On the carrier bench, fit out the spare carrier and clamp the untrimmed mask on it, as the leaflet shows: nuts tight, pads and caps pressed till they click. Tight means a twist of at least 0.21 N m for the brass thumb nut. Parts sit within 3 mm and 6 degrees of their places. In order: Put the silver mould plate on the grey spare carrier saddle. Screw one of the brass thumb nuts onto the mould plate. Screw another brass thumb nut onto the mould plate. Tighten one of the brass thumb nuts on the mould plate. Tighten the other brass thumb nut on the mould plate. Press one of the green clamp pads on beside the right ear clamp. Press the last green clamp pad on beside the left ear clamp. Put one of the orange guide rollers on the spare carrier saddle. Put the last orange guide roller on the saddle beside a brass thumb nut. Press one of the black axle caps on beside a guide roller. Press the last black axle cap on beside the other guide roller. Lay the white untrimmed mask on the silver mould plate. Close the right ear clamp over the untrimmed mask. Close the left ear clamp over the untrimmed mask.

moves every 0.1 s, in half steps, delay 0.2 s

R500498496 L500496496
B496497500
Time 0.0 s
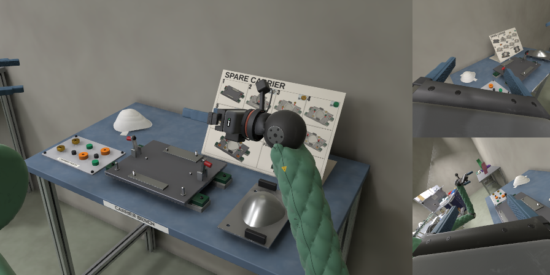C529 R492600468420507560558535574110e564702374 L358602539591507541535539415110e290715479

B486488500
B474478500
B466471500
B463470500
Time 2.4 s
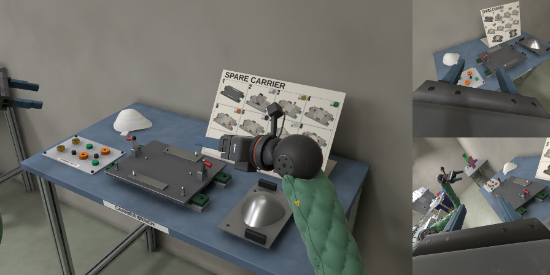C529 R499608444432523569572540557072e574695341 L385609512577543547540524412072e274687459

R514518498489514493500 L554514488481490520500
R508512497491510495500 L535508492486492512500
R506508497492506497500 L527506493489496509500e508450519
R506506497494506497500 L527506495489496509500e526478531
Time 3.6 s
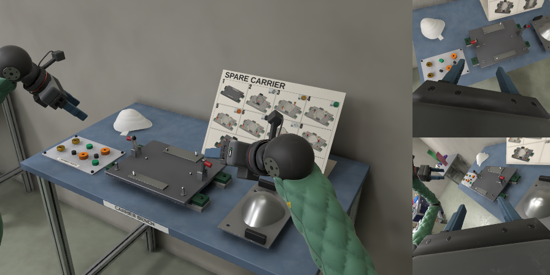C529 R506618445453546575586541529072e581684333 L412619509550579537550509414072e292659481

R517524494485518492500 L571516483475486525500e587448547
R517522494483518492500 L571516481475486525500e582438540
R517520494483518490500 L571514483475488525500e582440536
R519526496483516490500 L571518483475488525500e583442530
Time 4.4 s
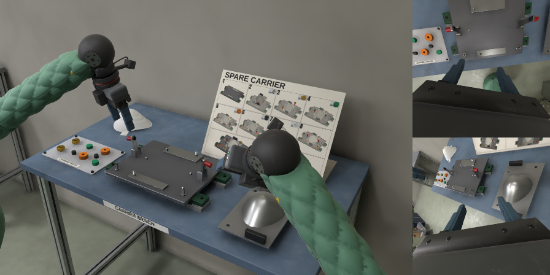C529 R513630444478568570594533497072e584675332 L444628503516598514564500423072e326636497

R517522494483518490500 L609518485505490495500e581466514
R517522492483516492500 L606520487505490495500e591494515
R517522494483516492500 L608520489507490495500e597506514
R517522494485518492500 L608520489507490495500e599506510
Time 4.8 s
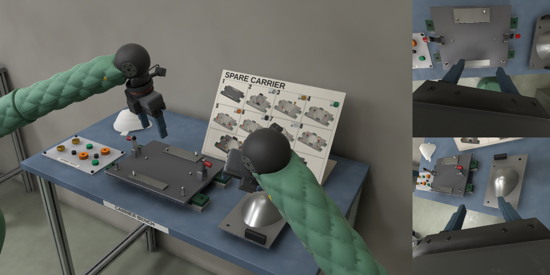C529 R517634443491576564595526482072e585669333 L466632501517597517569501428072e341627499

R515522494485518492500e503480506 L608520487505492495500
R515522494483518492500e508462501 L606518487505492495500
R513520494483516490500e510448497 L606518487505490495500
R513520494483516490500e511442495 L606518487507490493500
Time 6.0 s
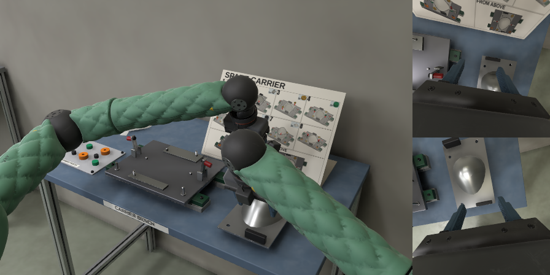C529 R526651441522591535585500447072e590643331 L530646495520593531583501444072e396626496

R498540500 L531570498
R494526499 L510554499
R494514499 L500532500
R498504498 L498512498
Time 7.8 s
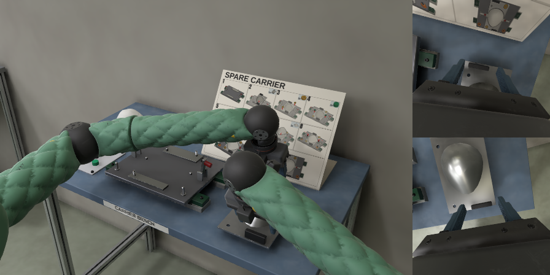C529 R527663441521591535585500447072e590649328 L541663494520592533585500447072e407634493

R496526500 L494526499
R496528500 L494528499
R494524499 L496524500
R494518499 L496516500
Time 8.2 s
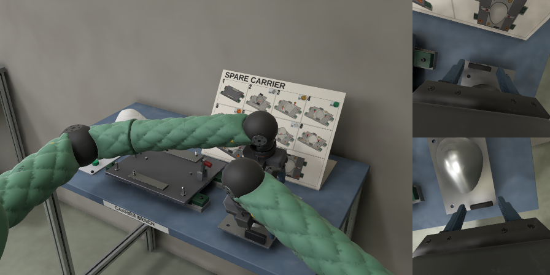C529 R526668441521591535585500447072e590652328 L541668494520592533585500447072e406638493

R496512498 L496510500
L496504500
R496500500
hold
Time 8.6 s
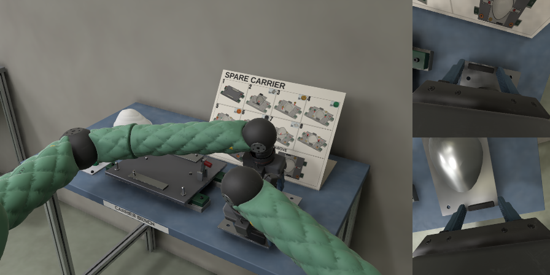C529 R526672440521591535585500447072e590654327 L540672494520592533585500447072e405639494

R496498500500500500473 L496498498500500498473
R498496500
L498496500
hold
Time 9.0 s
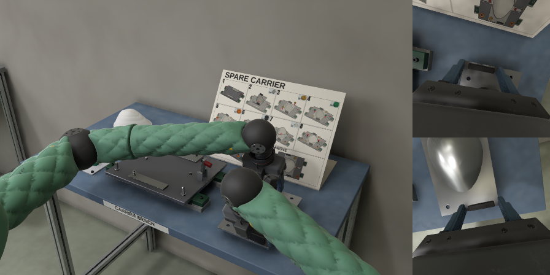C529 R526672440521591535585500447072e590654327 L540672494521592533585500447068e405640494

hold
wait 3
R496482498 L498480500
R496464500 L496462500
R494438499 L494436501
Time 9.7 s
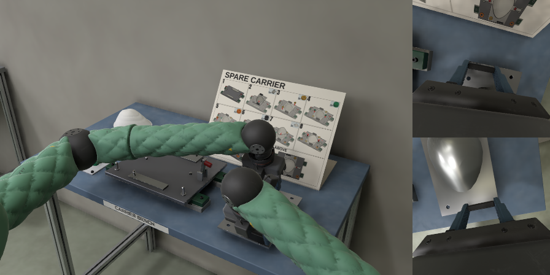C529 R526672441521591535585500447055e590654327 L540672494521592533585500447055e405640494

R490420503 L490420503
R480410512e493458539 L480408512
R467412522e487448553 L467410522
R447426538e484428567 L449424538
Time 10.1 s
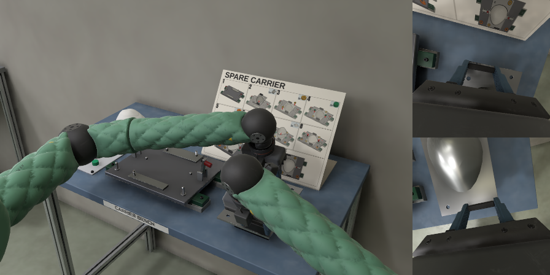C529 R525660441521591534585500447055e589646332 L540660495521592533585500447055e404632494

R434442548e478416566 L436444548
R423464555e469424575 L423466555
R421480555e464458580 L420482557
R418490558502500500500e459484590 L420492559
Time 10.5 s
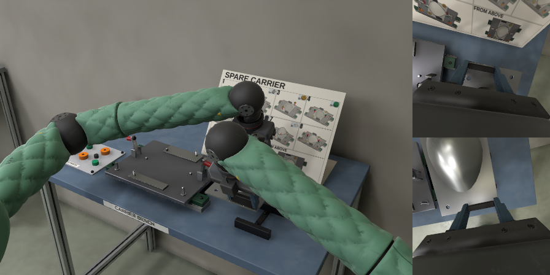C529 R516648448522592534585500447055e586633342 L531648502521592533585500447055e397628496

R420494557e455498591 L422496557
R418496558e451496591 L418496558
R418496556 L418496558
R420494557e446492582 L420494557
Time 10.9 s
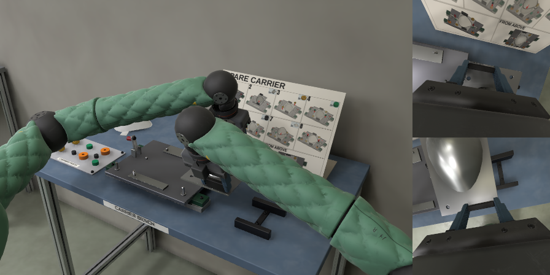C529 R498646462521592534585500447055e575625364 L513646515521592532584499446055e377629500

R420494557e445462572 L422494557
R422494557e443460568 L422494557
R420492557e439472569 L420492557
R423494555 L423496555
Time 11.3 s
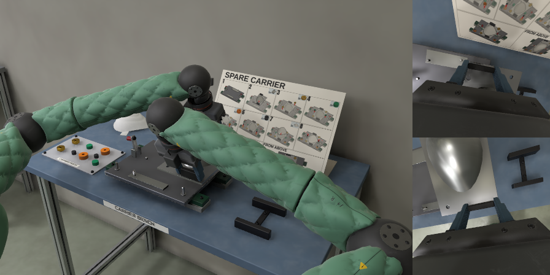C529 R482646474522592534585500447055e564618380 L496646528522592533584499446055e361630501

R425496555 L425498555
R427510553 L427510553
R434526546 L434526546
R454544531 L456544531
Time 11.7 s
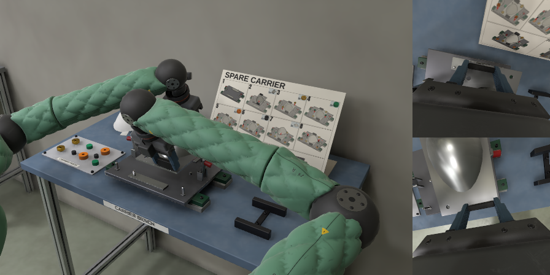C529 R467646485521592534585500447055e554616390 L482646538522592532584499446055e351632501

R478552513 L478552513
R496548501 L496548501e496522500
R500532496 L500530496
R499510496 L500510496
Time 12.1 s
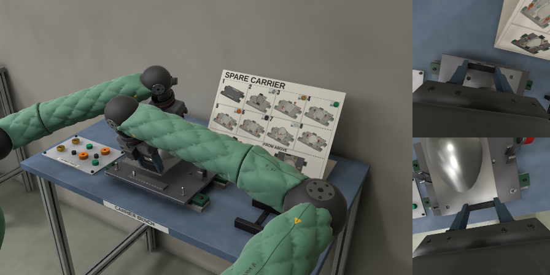C529 R457655492521592534585500447055e546620398 L472655546522592533584499446055e342637500

L499498496
hold
hold
R500496496
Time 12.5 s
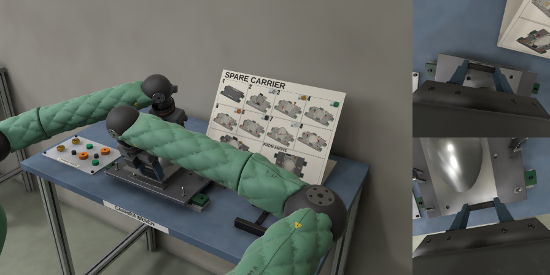C529 R457660493521592534585500447055e546622399 L472660546521592533584499446055e340638500

hold
R501496494 L502494496
R503496494 L505492495
R505496493 L507492495
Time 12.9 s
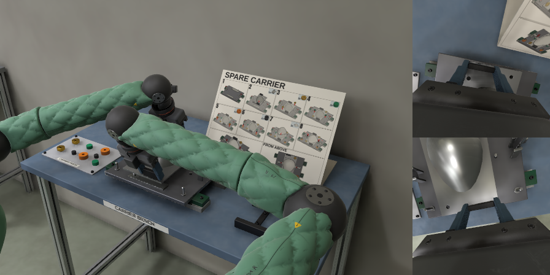C529 R457660493521591534585500447055e546622399 L472660546521592533584500446055e340638500

hold
hold
hold
L500494496
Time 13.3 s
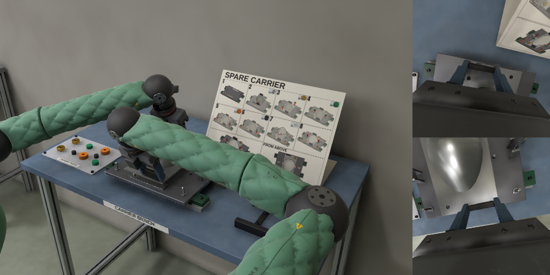C529 R458661492522591535585500447055e547623398 L473660546521592533584500446055e341638500

R499498494 L501498494500498500500
R501502494 L501502494
R501504494 L500504496
R500504496 L500504496
R499506496 L500504496
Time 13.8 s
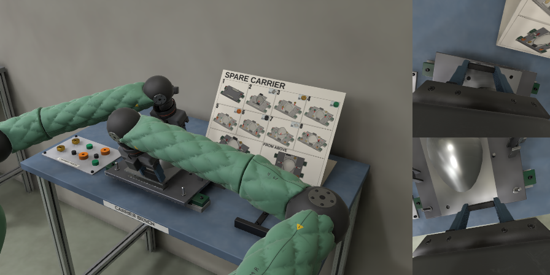C529 R458662492522591534585500447055e547623398 L473661545521592533585500447055e341638500

R500508496 L500506496
R500510496 L500508496
R500508496 L502510496
R500504496 L502504496
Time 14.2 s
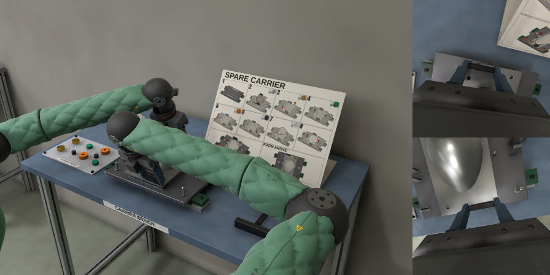C529 R458664492522591535585500447055e547624398 L472663545521592533585500447055e341639500

R500504496 L500504496
R500506496 L502506496
R500506496 L502504496
hold
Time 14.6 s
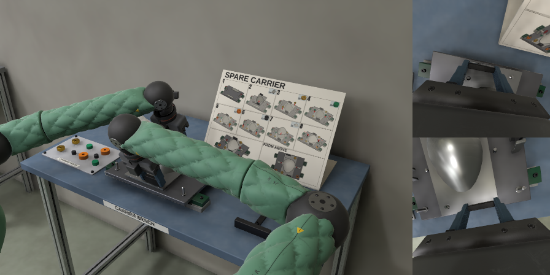C529 R458666492521591535585501447055e547626398 L472666545521592533585500447055e341640500

hold
R500494496
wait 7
R500496496500500500513 L502496496502500500513
hold
hold
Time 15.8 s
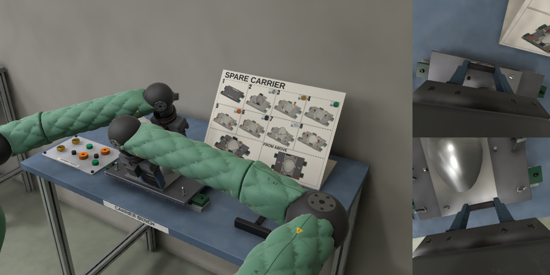C529 R458666492521591534585500447055e547626398 L472667545521592533585500447055e341641500

hold
R500496498 L498496498
R500488498498494500500 L496480498498498500500
R502474496496486500500 L490462499496494501471
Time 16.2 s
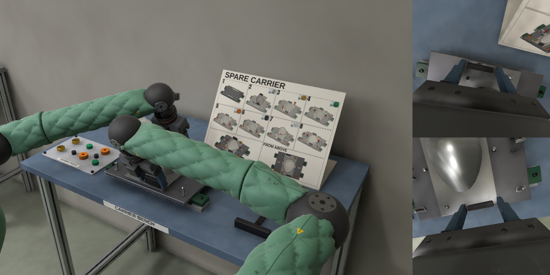C529 R458666492521591534585500447068e547626398 L473666545521592533585500447068e341640500

R509458495494478499500 L467452506492490503500
R515448494492472499471 L438456513489488505500
R525448495488468499500 L410476523487488504500
R537454494488464499500 L396500527487488504500
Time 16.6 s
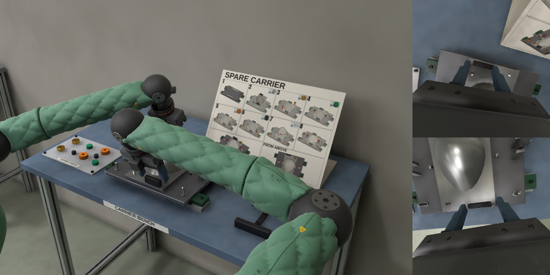C529 R459661491518592534590498457068e548624397 L468660546518594530587499451040e340638500

R553464494488462499500 L391512531487488504500
R567474492488464499500 L394512527489488505500
R576482491488464499500 L396510527489488505500
R580486492488464499500 L394510529489488505500e442502483
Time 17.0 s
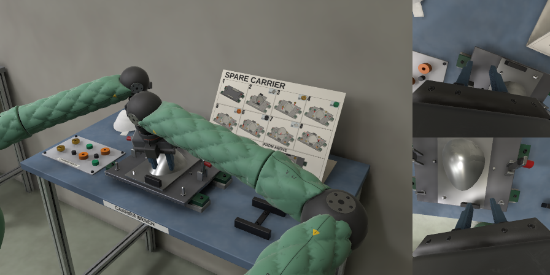C529 R469652491510595528599494484039e555620390 L445661553512597523592498460039e324639496

R578488491488464499500 L394510527489490505500
R582488492488464499500 L390510529489488505500
R580490490488464499500 L394510527489488505500
R582490490488464499500 L394510529489488505500
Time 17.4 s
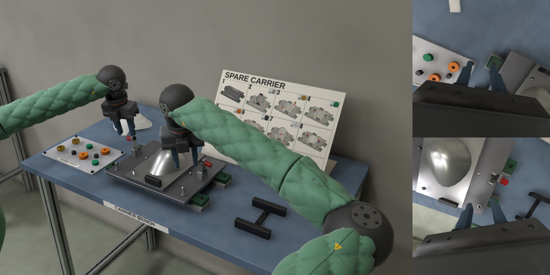C529 R484650490505597523599493508039e561621384 L425663559508598517594498466039e313638493

R580488492488464499500 L396510527489490505500
R584486490488464499500 L392512529489488505500
R580488490488464499500 L394510527489488505500
R582488490488464497500 L396510527489488505500
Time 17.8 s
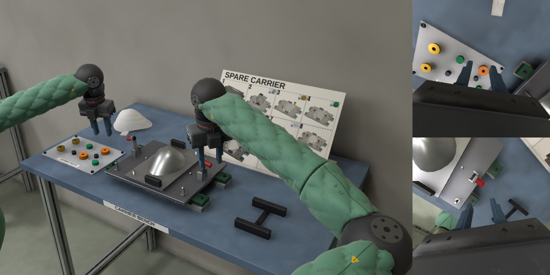C529 R501649488501599515594494534039e567622377 L403666565504599510597498474039e301639488

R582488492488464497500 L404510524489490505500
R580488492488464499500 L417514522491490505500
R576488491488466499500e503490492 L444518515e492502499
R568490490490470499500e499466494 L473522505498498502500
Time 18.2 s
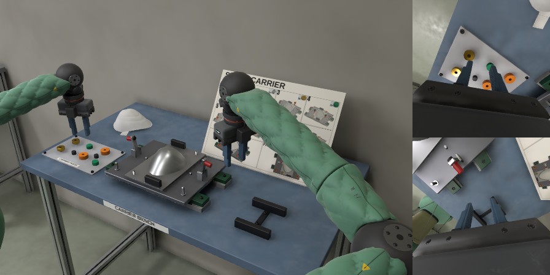C529 R517647487500600507582496557039e570622372 L382669571501600502598499482039e293640484

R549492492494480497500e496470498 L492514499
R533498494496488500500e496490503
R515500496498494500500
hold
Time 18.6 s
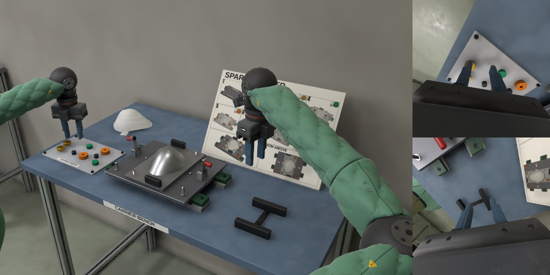C529 R530646486500600500569500572039e572616368 L377673572500600500599500484039e290640482

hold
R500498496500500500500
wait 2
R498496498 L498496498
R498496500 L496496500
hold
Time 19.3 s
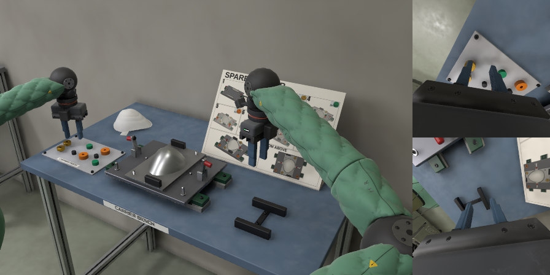C529 R531646486500600500569500573039e572616368 L377673572500600500599500484039e290640482

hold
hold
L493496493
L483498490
